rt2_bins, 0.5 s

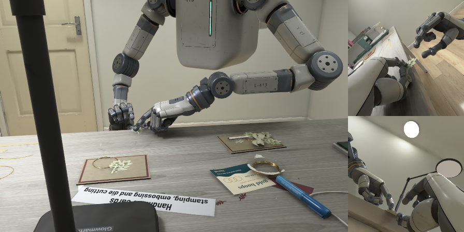R 358 -56 4, 51 86 -2, 0 2 100, 8, tips 15 30 124, 15 64 125, 7 43 74, -10 40 66, -22 39 60. L 363 49 -14, 21 -27 -94, -60 72 -34, 0, tips 33 -78 95, 30 -110 122, 6 -41 64, -10 -38 59, -22 -37 55. Camera 904 551 296, -73 -60 -32, -63 78 -2

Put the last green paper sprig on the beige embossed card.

0 130 132 126 130 127 127 233 128 128 128 128 128 128 128 128 128 128 128 128 128 128 128 128 128 128 128 128 128 255 128 128 128 127 128 127 128 128 128 128 128 128 128 128 128
